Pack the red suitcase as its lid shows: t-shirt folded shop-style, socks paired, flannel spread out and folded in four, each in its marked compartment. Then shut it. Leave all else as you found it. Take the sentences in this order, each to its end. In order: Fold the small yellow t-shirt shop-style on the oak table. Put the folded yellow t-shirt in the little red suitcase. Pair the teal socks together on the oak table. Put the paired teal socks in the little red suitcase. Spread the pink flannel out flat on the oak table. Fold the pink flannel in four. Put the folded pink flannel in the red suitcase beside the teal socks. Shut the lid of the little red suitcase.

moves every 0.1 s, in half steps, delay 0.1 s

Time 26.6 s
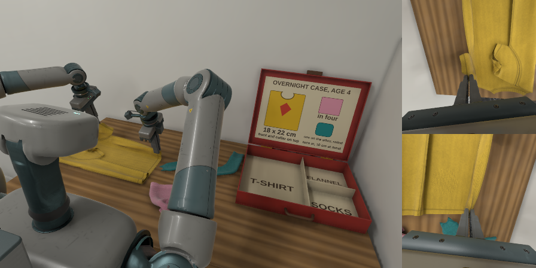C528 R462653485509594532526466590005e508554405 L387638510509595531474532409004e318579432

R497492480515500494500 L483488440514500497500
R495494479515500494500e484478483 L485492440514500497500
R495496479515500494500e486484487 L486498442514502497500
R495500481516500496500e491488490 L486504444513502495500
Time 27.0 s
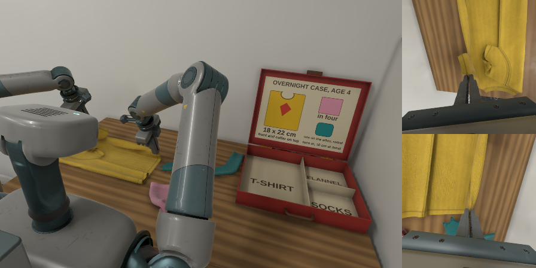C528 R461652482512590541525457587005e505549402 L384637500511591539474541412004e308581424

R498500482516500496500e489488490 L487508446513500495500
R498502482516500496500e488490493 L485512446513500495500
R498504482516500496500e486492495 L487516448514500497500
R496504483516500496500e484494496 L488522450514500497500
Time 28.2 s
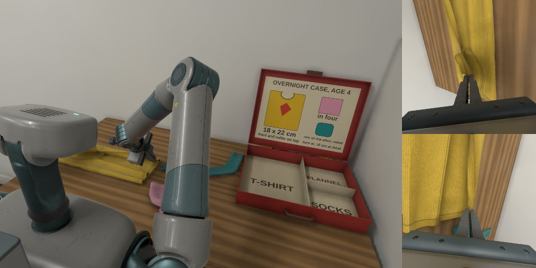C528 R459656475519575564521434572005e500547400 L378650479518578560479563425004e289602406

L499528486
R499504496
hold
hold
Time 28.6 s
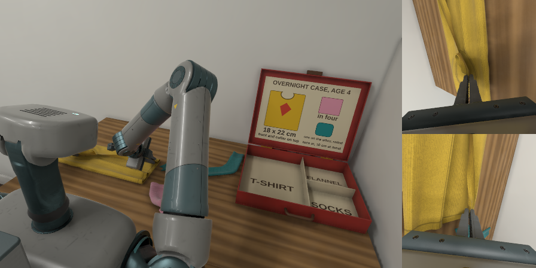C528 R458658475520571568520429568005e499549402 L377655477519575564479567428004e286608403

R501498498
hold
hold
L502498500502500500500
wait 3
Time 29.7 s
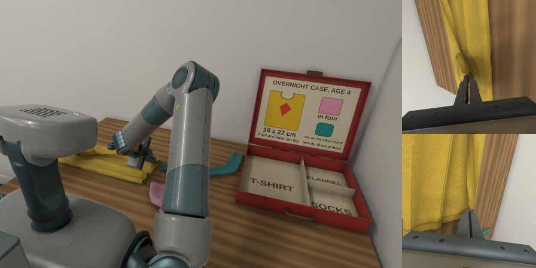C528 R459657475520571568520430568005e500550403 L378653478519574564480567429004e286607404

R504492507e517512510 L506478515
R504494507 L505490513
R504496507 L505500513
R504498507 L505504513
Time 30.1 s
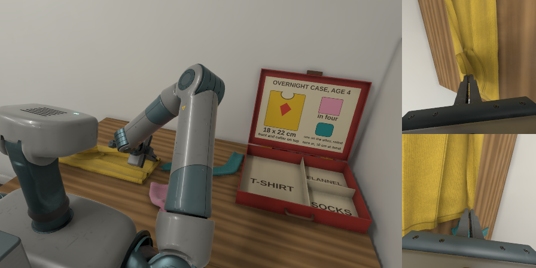C528 R459656477520571568520430568005e504552405 L379650481519574564479567429004e288605406

R502500501 L503510505
R501504498 L501516498
R501506494 L500522490
R500506492 L499522488
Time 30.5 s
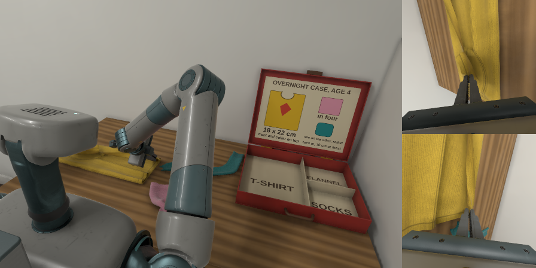C528 R459657477520571568520430568005e504553405 L379653482519574564479567429004e288606407

hold
L501506494
hold
hold
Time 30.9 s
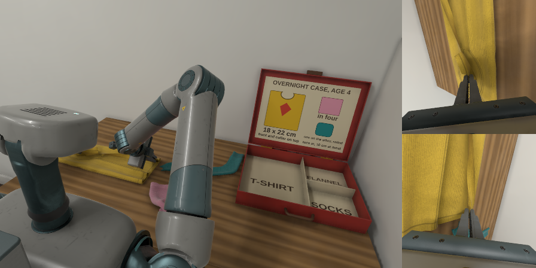C528 R459658477520571568520430568005e504553405 L379655481519574564479567429004e288607406

hold
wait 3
R502494501500500500513 L502492501500500500512
R503490505500500500525 L504490507500500500524
R504486509 L504486509
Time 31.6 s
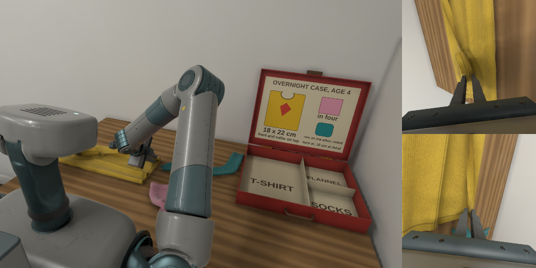C528 R459657477520571567520430568029e504553405 L379655482519574564480567429028e288606406

R504486509 L504488509
R504490507 L503490505
R502494500
R497496488497500503500 L497496486493500504500
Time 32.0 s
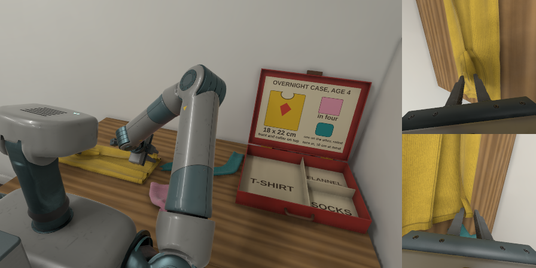C528 R460656479520571567520430568030e505552405 L379653483519574564480567428028e289605407

R494498475493500504500 L493498473485500506500
R492496467491500504500 L491498463477500508500
R491498463488500503500 L492500461475500508500
R491498463488500503500e502492491 L490500461475500508500
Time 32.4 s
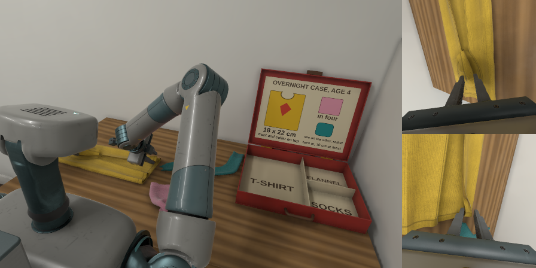C528 R458655474519575564521434572030e506551404 L378653478516582555477558422028e289603408

R491498463486500503500e502492491 L490502461475500506500
R491498463486500503500 L490500459475500506500
R491494465486500503504 L490496461475500506504
R488484468481500505500 L494480468477500508500
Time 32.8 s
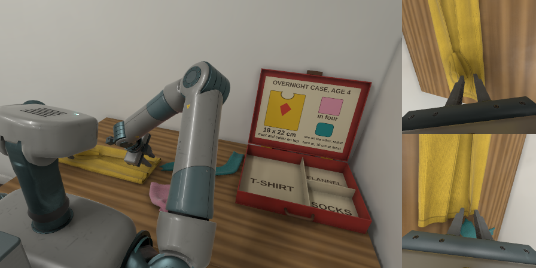C528 R457655468517580558522440577034e507550402 L376654472513590542475544414030e290601409

R483466471475500508503 L499464478479500507505e518462516
R477454473469502510500 L502450481481500507500e520454516
R475450473467500510504 L502444485483500506504
R473450474467500510500 L501444485483500506500
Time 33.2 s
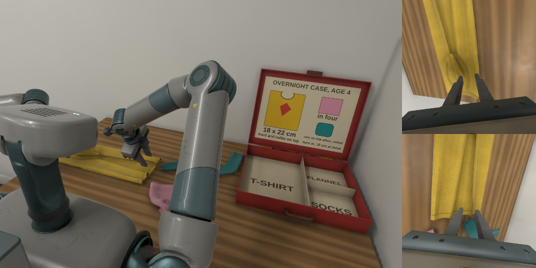C528 R453649464513589543525455585041e511549401 L376647468509595531474533409039e294594411

R473448476467500510503 L501444487481500505504
R470436485467500510500 L503434495479500505500
R468420497467500510503 L505424505477500508503
R466408504467500510500 L507416513475500508500e553432532
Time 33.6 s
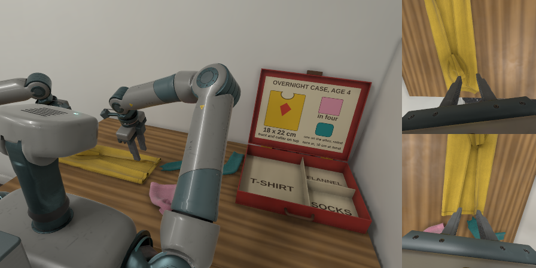C528 R448640461508596527527471592046e514550402 L376638467507598521473522406046e297589414

R465404509467500510504 L508414517475500508503e560430533
R465404509467500510500 L506412517475500508500
R467410506469500510500 L506416515477500508500
R476436504479500507500 L504442509483500506500
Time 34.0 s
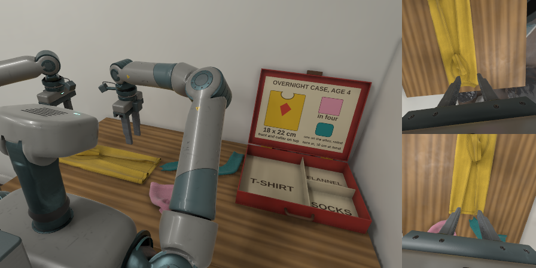C528 R442623463502600507528492596051e509554405 L377623471502600505472506404049e306577419

R488468501488500503500 L503470503
R498490499 L501490498
hold
hold
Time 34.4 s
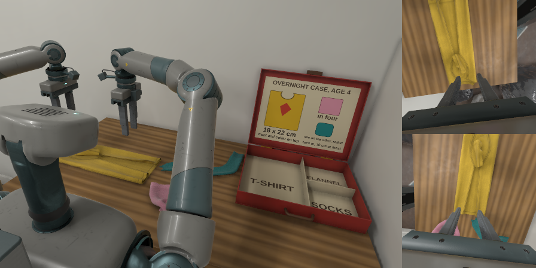C528 R440618463500600499528501596051e504556407 L377618472500600499472499404049e312572422

hold
R503500497 L504498499
R507500496 L506498501 B500500502
R510498498502502500500 L509498502500502500500 B500500504
R514498497 L513498501 B500500505
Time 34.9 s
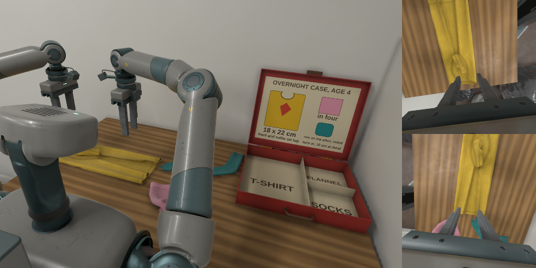C528 R440618463500600500528500596051e504556407 L377618472500600500472500404049e312572422

R516498498500504500500 L517498502502504500500 B500500506
R520498497500504500500e509496496 L521498503502504500500 B500500508
R522498497500504500500 L524498506500506500500 B500500510
R525498494500504500500 L527498508 B500500511
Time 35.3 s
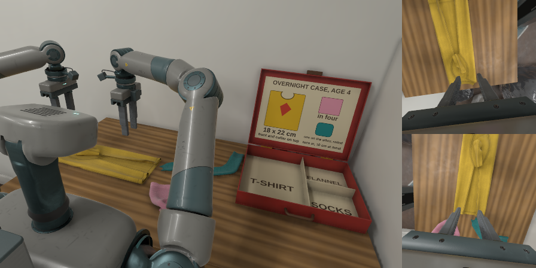C528 R440618464500600500528500596051e504555408 L377618471500600500472500404049e312571421

R528498495500506500500 L529498509500506500500 B500500512
R532498496500506500500 L533498510500506500500 B500500513
R536496495500508500500 L537496509502506500500e529486518 B500500514
R538498495500508500500 L540498511500506500500e531484519 B500500515
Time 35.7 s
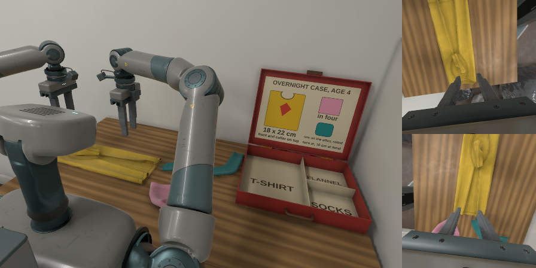C528 R439618464500600500528500596051e505554409 L376618471500600500472500404049e312570420

R540498496500508500500 L542498512502508500500 B500500517
R542498496500508500500 L545498514500508500500 B500500518
R544498495500508500500 L547498515500510500500 B500500519
R548498494500510500500 L551498516500510500500 B500500520
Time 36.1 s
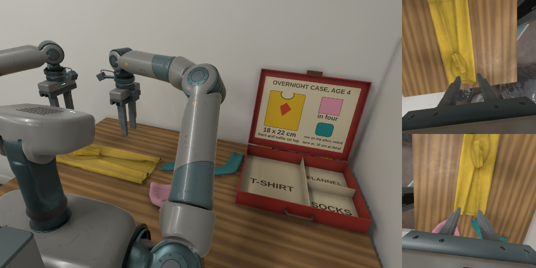C528 R439618464500600500528500596051e506553412 L376618471500600500473500404049e313567417

R550498494500510500500 L553496516502510500500 B500500521
R552498495500510500500 L556498517502510500500 B500500521
R552498495500510500500 L556496517502510500500e546488530 B500500522
R554498495500510500500 L558498519500510500500e549488531 B500500523
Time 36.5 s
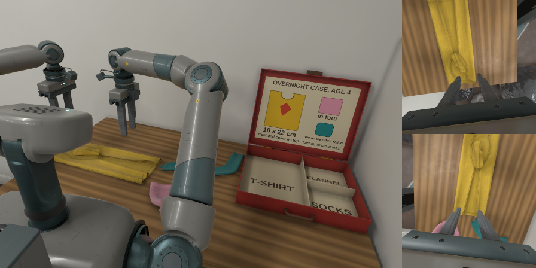C528 R438618464500600500527500596051e509552415 L375618471500600500473500404049e314565414

R556498494500512500500 L560498518500510500500e551488531 B500500523
R558498494500512500500 L562498520500512500500e552490535 B500500524
R560498493500512500500 L562498520500512500500e550494535 B500500524
R560498493500512500500 L562498520500512500500e550494535 B500500525
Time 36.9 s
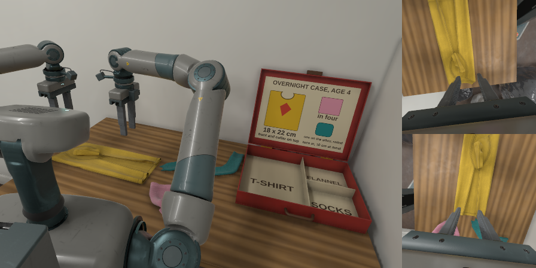C528 R438618464500600500527500596051e510552418 L375618471500600500473500404049e316563412

R560498493500512500500 L562498520502512500500e550496535 B500500525
R561498495500512500500 L565498521502512500500e552496535 B500500525
R561498495500512500500 L565496521502512500500e552496537 B500500525
R561498495500512500500 L565498521500512500500e555498538 B500500525
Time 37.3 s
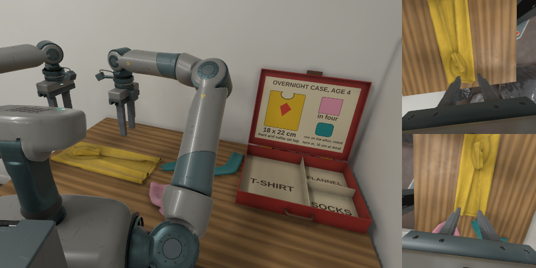C528 R438618463500600500527500596051e512551421 L375618471500600500473500404049e318562409

R561498495500512500500 L565498521500512500500e554498536 B500500525
R561498495500512500500 L565500521500512500500e554500536 B500500525
R558498494500512500500 L565498521502512500500e552500535 B500500525
R558498494500510500500 L562498520502512500500e550502535 B500500524
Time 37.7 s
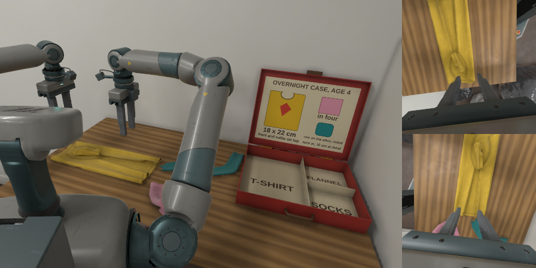C528 R438618464500600500527500596051e514551424 L375618471500600500473500404049e320561406

R556498494500510500500 L561498520500512500500e549502533 B500500524
R556498494500510498500 L558498519500510500500e549502533 B500500523
R554498495500512498500 L558498519500510500500e549502531 B500500523
R554498495500512500500 L556498519500510500500e548504529 B500500522
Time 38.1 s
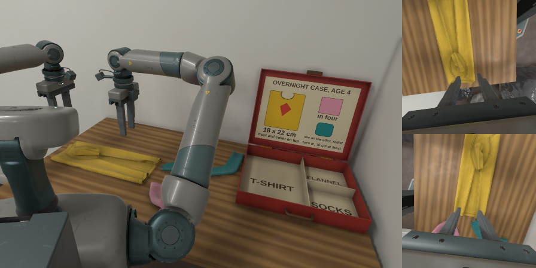C528 R437618463500600500526500596051e515551428 L375618471500600500473500404049e323561404

R550498496500510500500 L554498518500510500500 B500500521
R549498496500510500500e538502487 L552498518500510500500 B500500520
R547498497500510500500e534500488 L549498517502510500500 B500500520
R544498495500508500500 L545498516502510500500 B500500519
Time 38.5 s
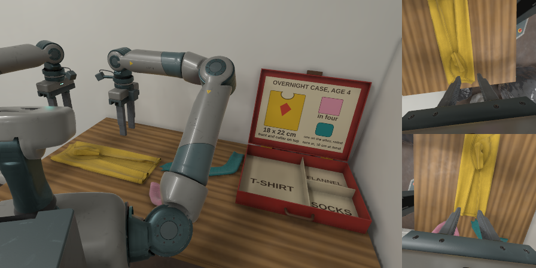C528 R438618464500600500527500596051e516551431 L375617471499600499474499404049e326561402

R542498494500508500500 L545498514502508500500 B500500518
R540498496500508498500 L543498514500508500500 B500500516
R536498497500508498500 L540500513500508500500 B500500515
R534498498500506500500 L536500512500506500500 B500500514
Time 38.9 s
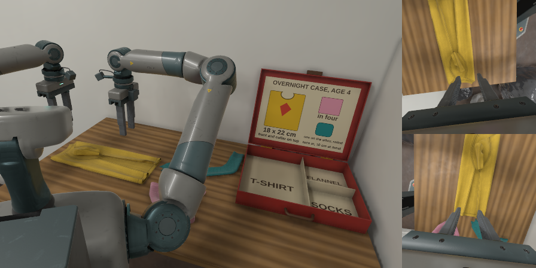C528 R438618463500600500527500596051e517552433 L375617471500600500474500404049e328561400

R530498497500506500500 L531500509500506500500e529504516 B500500513
R528498495500506500500 L529498509502506500500e528502514 B500500512
R524498496 L527496508e524502513 B500500511
R522498497500504500500 L522498507500504500500e522504513 B500500509
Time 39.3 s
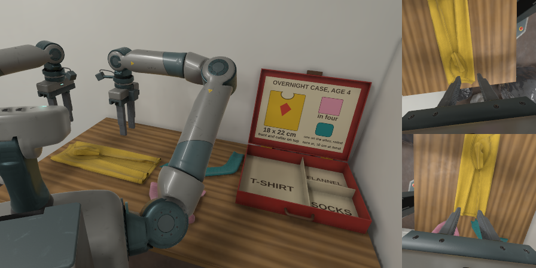C528 R438618463500600500527500596051e518553435 L375618471500600500473500404049e330562399

R518498498502504500500 L518498506500504500500 B500500507
R514498497 L516500504 B500500506
R512498497500502500500 L511498501 B500500505
R507498496500502500500 L508498500500502500500 B500500503
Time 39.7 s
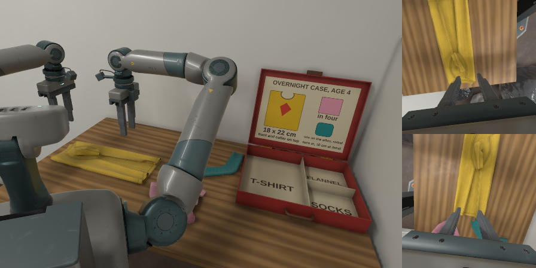C528 R438618464500600500526500596051e518553436 L375618471499600500474500404049e331562398

R505498497 B500500502
R501498498
hold
hold
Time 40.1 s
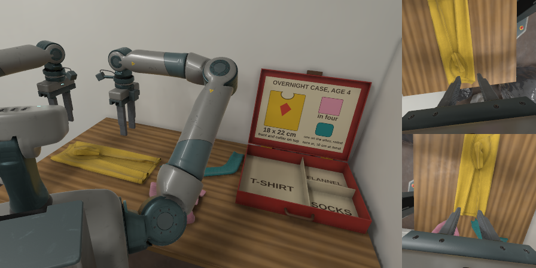C528 R438618464500600500527500596051e519553436 L375618471499600500473500404049e332562398

R507500502500516500500 L512500489501486498500
R515502509500532500497 L524500482503472497497
R523504517500542500500 L537502474503464495500
R525506519500546500500 L545502473503462495500
R528508522500546500500 L550506469502460493500e506484490
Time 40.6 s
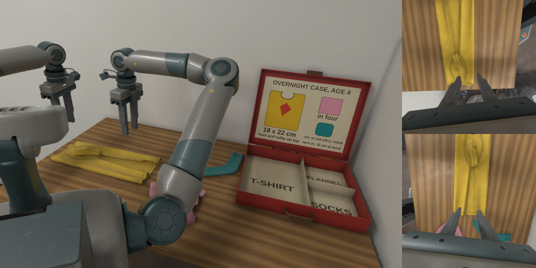C528 R440618465500600500541500591048e520553435 L378618469501600501486501401046e331560397

R530510523500546500500 L554506468502460493500e510480489
R533512525502546500500 L558508467502460493500e512478489
R532514523502546500496 L562510466502460493497
R530518523502546500500 L566512465503460495500
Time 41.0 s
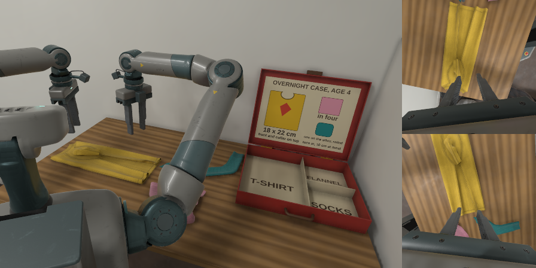C528 R446621470500600500567500574048e524554434 L389620463504600504513503401046e333555394

R529520524500546500500e515524511 L568514465503460495500
R528520522500546500500e515526513 L570516466503460495500
R528522520500546500500e516530517 L572516468502460493500
R522524515500546500500e513522511 L575518469502462493500
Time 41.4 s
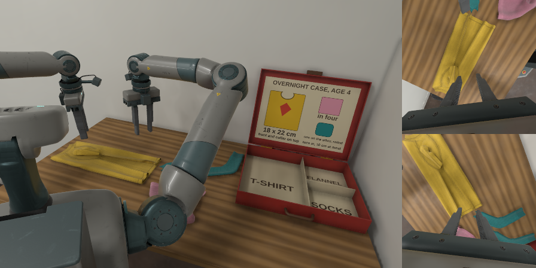C528 R451624474500600500583500555044e527557435 L400622458505600507534505406043e337552393

R519526512500546498497e512526514 L575520471502462493497
R514528507500546498500 L578522473502460493500
R511528503502544500500e509524512 L582524474502460493500e562478499
R509532502502544500500e511520510 L585526475503460495500e570476499
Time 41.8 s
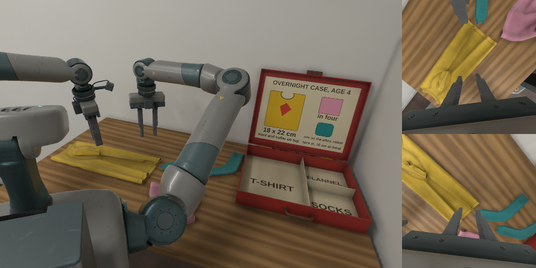C528 R455630477500600499596500527041e530561437 L415626453507599510558504419040e347547392

R508534498502546500497e511526512 L586528475505460495500e574478500
R508536498500546500500 L585532477505460495500e574484500
R506538499500546500500e507526513 L579536478502462493497e576488500
R504538499500546500500e505522511 L572536482502462493500
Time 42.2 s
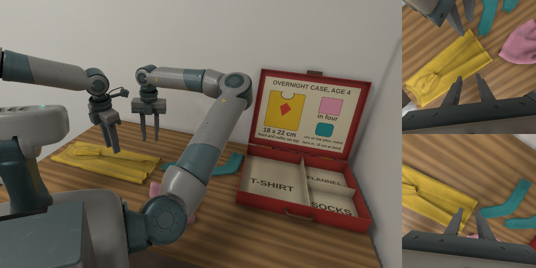C528 R457635477500600500600500502038e532564438 L429631450507599514574504433040e357544392

R503540497500544500500e505522511 L566538484502462493500
R503540497500534500500e506528515 L554540487505460495500
R501540498500522500500e509538518 L545542489505460495500e553504506
R501540498e507538519 L535544493505464495500e537516516
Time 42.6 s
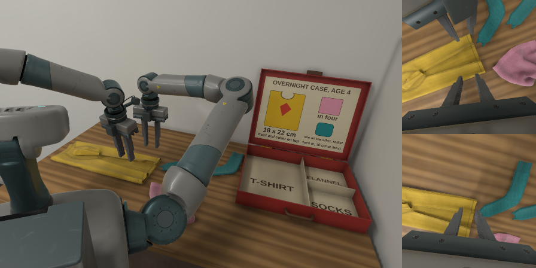C528 R457643477500600500597500475038e533570440 L442639447506598517590502456037e373541390

R500538498 L528548497502468493497e525528527
R500536498 L524550498501480496497e523528527
R500534498 L520550497e525526525
R501530498 L516548498
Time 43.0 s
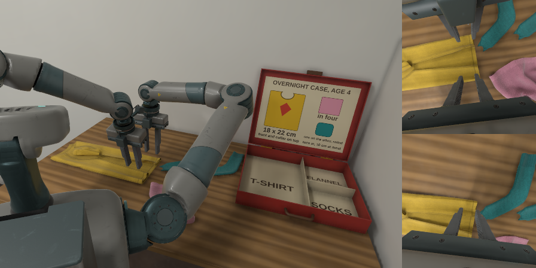C528 R458650477500600500596500472038e534574442 L447648447505598520596500472034e378545394

R500526498 L510544500
R499516496 L506528499
hold
R500500498
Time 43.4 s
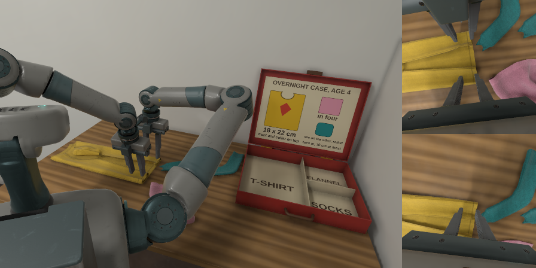C528 R458655477500600500596500472038e534575443 L449655447506598520596500472034e380548396

hold
hold
hold
hold
R497496497 L498498499
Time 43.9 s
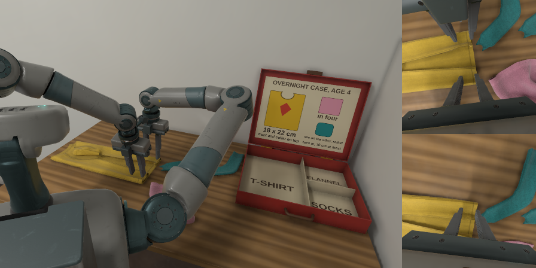C528 R458655478500600500596500472038e534576443 L449655447506598520596500472034e380548396

R495496497 L495498497
hold
hold
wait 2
R498506499 L500508498
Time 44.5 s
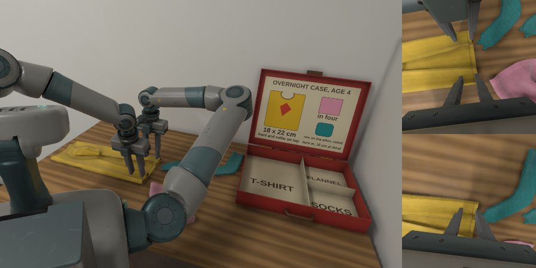C528 R458655477500600500596500472038e534575443 L448655447506598520596500472034e380547396

R498516499 L500516500e498518515
R496524499 L500522500e495526522
R498526500 L500522500e493526522
R498520499 L500518498e496520517
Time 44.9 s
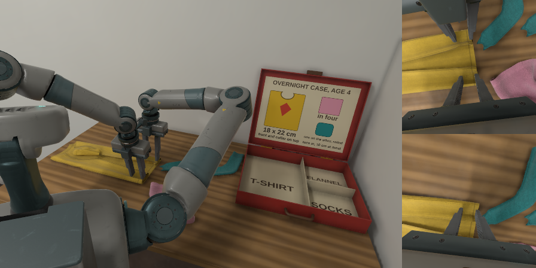C528 R457658478500600500596500472038e534576444 L449658447506598520596500472034e380549398

R500514498 L499512496
R499508496500500500497 L499508496
R500506498500500500508 L500508498
R500504498 L500506498
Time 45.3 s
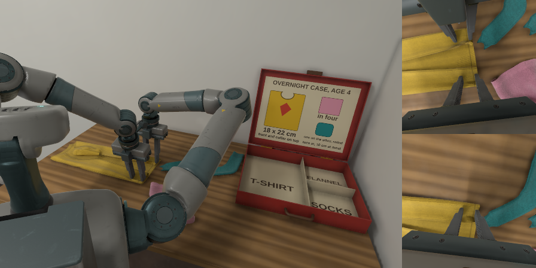C528 R457661478500600500596500472035e534578445 L449661447506598520596500472034e379552400

hold
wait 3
R498500499500500500493 L498502499500500500494
R496502499500500500490 L496502499500500500490
R494502499 L494502499
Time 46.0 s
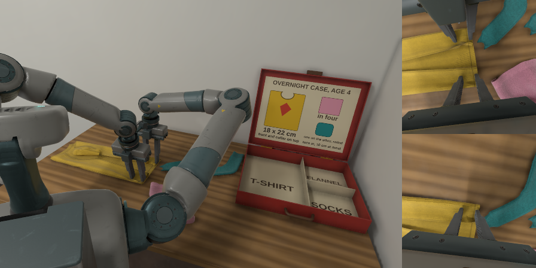C528 R457661478500600500596500472026e533578445 L449661447506598520596500472025e379552400

R492500500500500500495 L492502500500500500496
R492500500 L492502500
R492502500500500500495 L492502500500500500495
R492502500 L492502500
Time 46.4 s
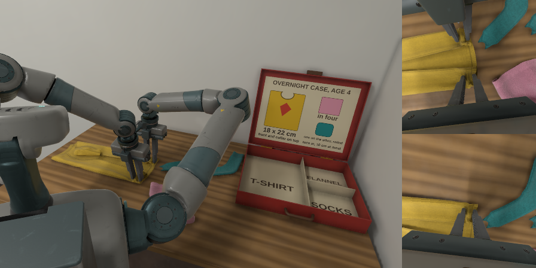C528 R456661478500600499596500472021e532578445 L448661447506598520596500472021e378552400

R494502499502500500496 L492502500500500500495
R494500499 L492502500
R494502499500500500493 L492502500500500500494
R492502500500500500493 L490502500500500500494
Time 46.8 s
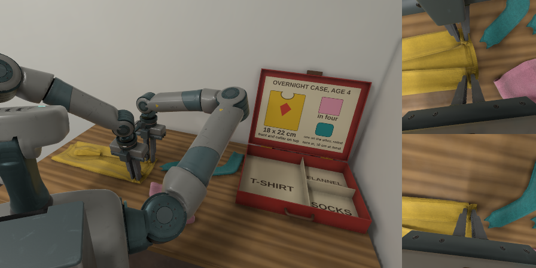C528 R455661478500600500596500472008e531577446 L447661448506598520596500472005e377552400

R492502500 L490502502
hold
hold
L498502499
